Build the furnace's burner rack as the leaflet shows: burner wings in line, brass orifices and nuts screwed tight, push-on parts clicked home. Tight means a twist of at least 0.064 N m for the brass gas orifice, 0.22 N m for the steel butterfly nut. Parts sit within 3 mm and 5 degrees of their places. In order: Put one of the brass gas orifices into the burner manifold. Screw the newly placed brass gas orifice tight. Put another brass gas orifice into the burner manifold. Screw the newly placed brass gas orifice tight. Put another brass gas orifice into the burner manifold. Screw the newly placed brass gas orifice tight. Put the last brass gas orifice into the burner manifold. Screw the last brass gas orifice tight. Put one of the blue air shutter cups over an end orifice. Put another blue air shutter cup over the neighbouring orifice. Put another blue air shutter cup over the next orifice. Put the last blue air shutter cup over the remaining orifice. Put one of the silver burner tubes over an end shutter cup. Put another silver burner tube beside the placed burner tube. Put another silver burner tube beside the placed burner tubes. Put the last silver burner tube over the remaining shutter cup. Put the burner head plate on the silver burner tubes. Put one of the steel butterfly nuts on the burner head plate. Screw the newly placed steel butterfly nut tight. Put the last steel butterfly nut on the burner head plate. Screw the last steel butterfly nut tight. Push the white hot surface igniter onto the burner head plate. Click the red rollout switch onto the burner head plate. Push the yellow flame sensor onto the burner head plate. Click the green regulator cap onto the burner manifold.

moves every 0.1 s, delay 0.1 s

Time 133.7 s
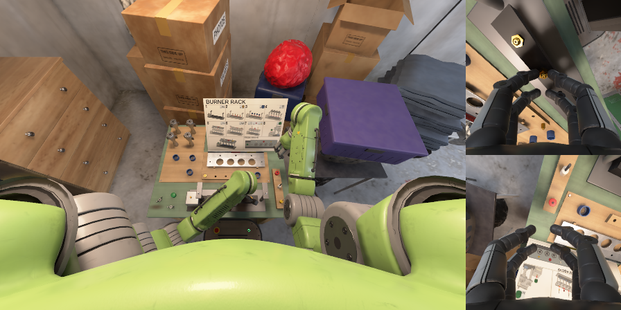C562 R562664344500600500406500466022t519481646i518519647m482519647r482481646e552623271 L504689299493599508427500432010t519513647i518487647m482492645r482508645e449645249 E500562

L507499502500557500500t500482491i500526486m500519489r500481489
L507499500500557500500i500527486m500519490r500481490
L507499499500557500500
L507499497500557499500i500526487
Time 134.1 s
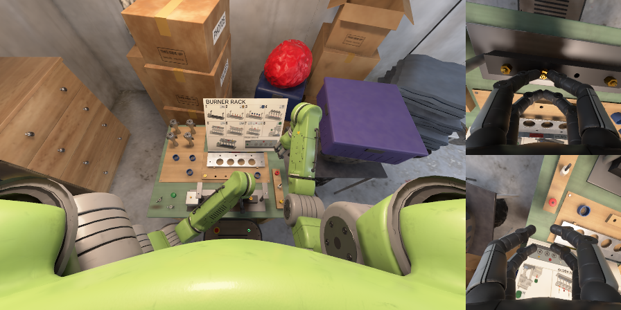C562 R562664344500600500406500466022t519481646i518519647m482519647r482481646e552623271 L507689301501599510401500511008t519512646i518488646m482495643r482505643e447644248 E500562

L506499495500557499500t500483492m500518491r500482491
L505499494500557500500
L504499493500557500500
L503499492500557500500i500525488m500517491r500483491
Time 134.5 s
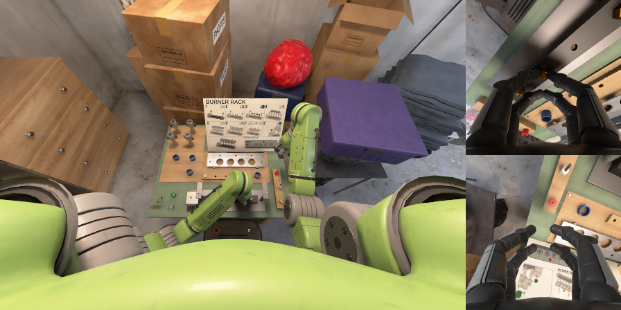C562 R562664344500600500406500466022t519481646i518519647m482519647r482481646e552623271 L510689299508600506444500583008t519512646i518488646m482495644r482505644e447643248 E500562

L501499491500557500500t500484492i500524488m500516491r500484491
L499499491500557500500t500485493i500523489
L498499491500557500500m500515492r500485492
L496499492500557500500e503499502
